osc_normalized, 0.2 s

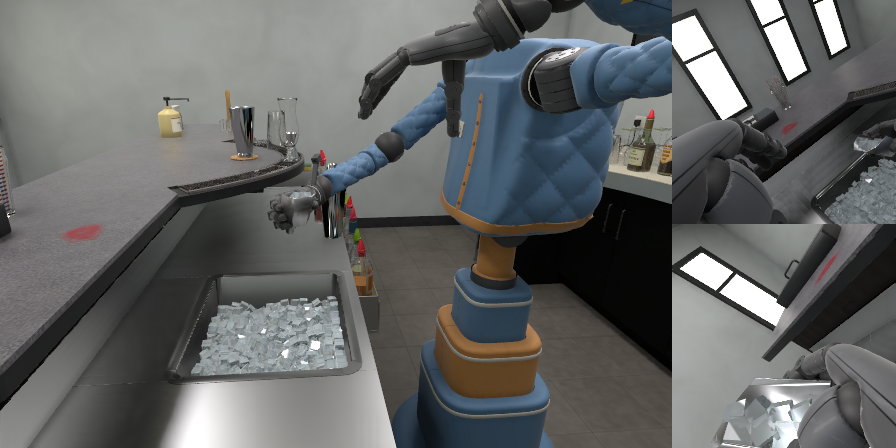R 558 201 1088, -26 96 8, 95 27 -13, 53, tips 13 13 123, 27 85 125, 6 81 125, -15 74 121. L 393 485 1305, 18 -29 -94, -93 27 -26, 96, tips 17 13 122, 29 -106 123, 6 -107 125, -18 -107 121. Camera 540 1063 1360, -7 -94 -34, -100 8 -1

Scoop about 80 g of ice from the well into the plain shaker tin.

[0.004, -0.050, 0.072, -0.014, 0.006, 0.014, 0.20, 0.000, 0.000, 0.000, 0.000, 0.000, 0.000, 0.000, 0.000, 0.000, 0.000, 0.000, 0.000, 0.002, -0.002, -0.002, 0.000, 0.000, 0.000, -1.00, 0.000, 0.000, 0.000, 0.000, 0.000, 0.000, 0.000, 0.000, 0.000, 0.000, 0.000, 0.000]
